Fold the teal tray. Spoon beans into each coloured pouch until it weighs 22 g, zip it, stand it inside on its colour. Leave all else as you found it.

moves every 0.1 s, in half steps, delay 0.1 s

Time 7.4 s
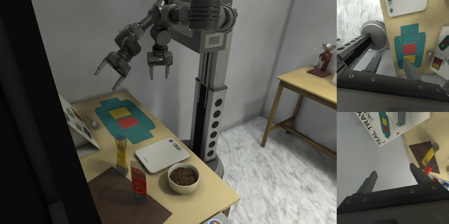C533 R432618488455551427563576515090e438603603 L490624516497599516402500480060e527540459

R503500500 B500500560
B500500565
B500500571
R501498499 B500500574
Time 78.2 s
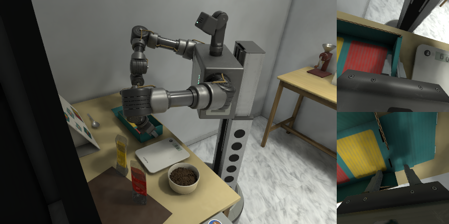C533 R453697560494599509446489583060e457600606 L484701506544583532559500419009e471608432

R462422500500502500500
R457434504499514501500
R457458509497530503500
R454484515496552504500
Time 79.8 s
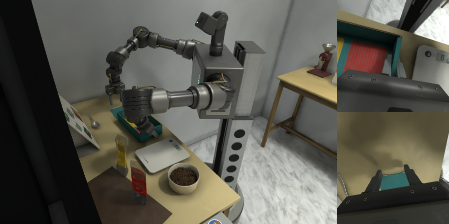C533 R419699582497600505580500561060e457605621 L484701506544584533560500420009e471609432

R499514499501500501500
hold
hold
hold
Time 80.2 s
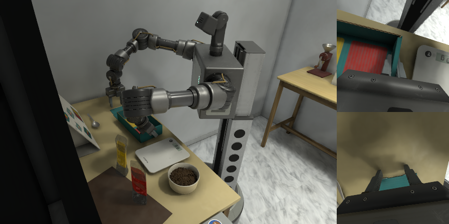C533 R419702581496600505580500560060e456608621 L484701506544583533560500420009e471609432

hold
hold
R497502500
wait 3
R506506495499506501500
R512512489499512501500
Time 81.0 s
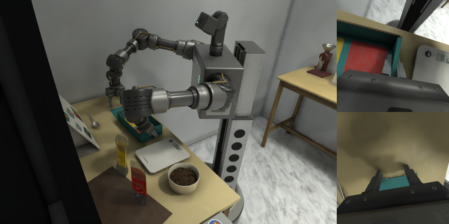C533 R418702582496600505580500560060e456608621 L484701506544583533560500420009e471609432

R516510485
R512506484500504500500
R508502488
R505502487
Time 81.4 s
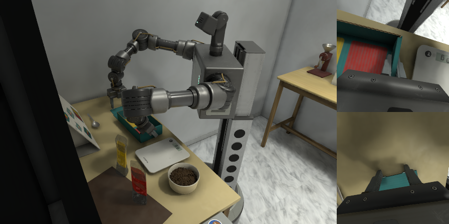C533 R421704580495600506583501556060e456609621 L484701506544584533560500420009e471609432

R503502489500500494500
R503500489503500489500
R503498489505500487500
R505496487505498487500
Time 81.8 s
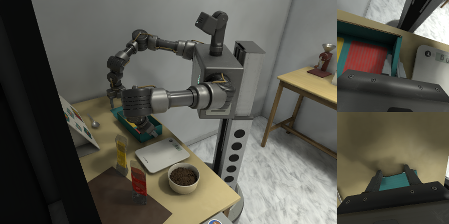C533 R421703580498600508583497556060e456609619 L484701506544584533559500420009e471609432

R505498485502494490500
R505498485502490493500
R503496486499492496500
R505494487499494496500
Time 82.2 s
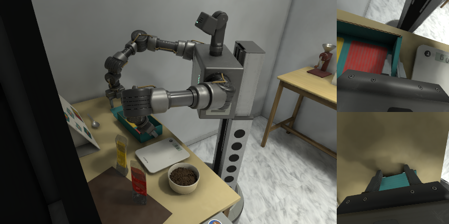C533 R421703579502599512580491560060e455608613 L484701506544584532560499420009e471609432

R505490487
R506484486496496498500
R509472483494496503500
R514464479493494504500
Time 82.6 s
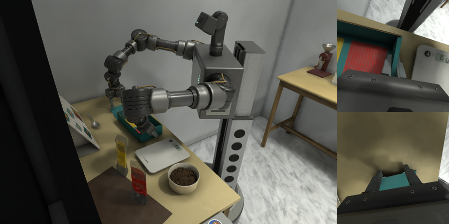C533 R421700579502599511580492560060e455607613 L484701506544584532560499420009e471609432

R518462473489496502500
R521468467480500496500e508480533
R526492463467502484500
R524516464455502474500
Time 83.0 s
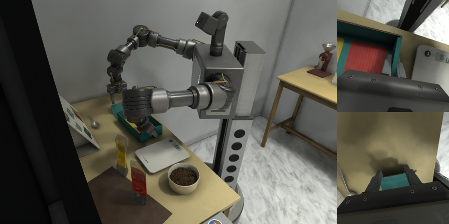C533 R424693574501600502580498560060e457602618 L484702506544584533560500420009e471609432

R523530469456500472500
R518524473467500479500
R517498474482498489500
R517474474494500500500
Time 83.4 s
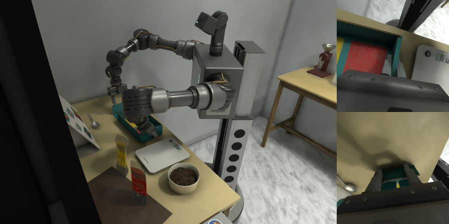C533 R428697569516596477580501559060e457610628 L484702506544584532560500420009e471609432

R521462467501500507500
R521460467505498512500
R521468467508480520500
R519478467509458527500
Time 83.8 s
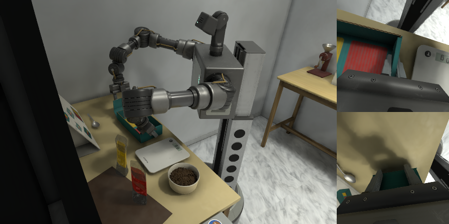C533 R433689563511597479579504561060e458607628 L484701506544584533560500420009e472609432

R513488469507440531500e503460470
R507494475506432530500
R504498480507426529500
R499500482508426530500
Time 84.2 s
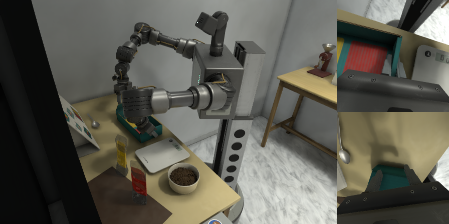C533 R435687557497599485547514587060e458599623 L484701506544584533560500420009e471609432

R498502480508426530500
R495504480508426530500
R495506477508426530500
R498508474507428534500e501490489
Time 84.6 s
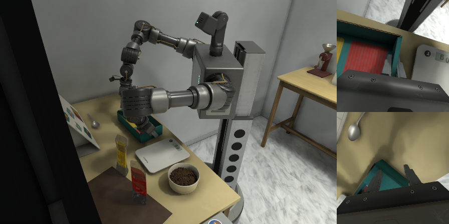C533 R434687554483598486496514599059e459596619 L484702506544584532559500420009e471609432

R499512472504430537500e500496497
R498516474501436540500
R498526477495448542500
R498532486490466539500
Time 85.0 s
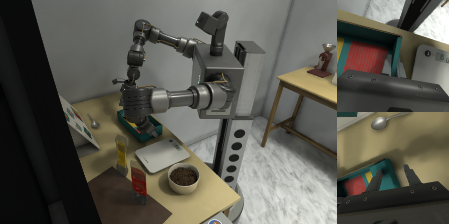C533 R434688549466591477451504587059e459595618 L484702506544584532559500420009e471609432

R499538493484482533500
R497536500483494526500
R498526504489500515500
R496514504495502507500
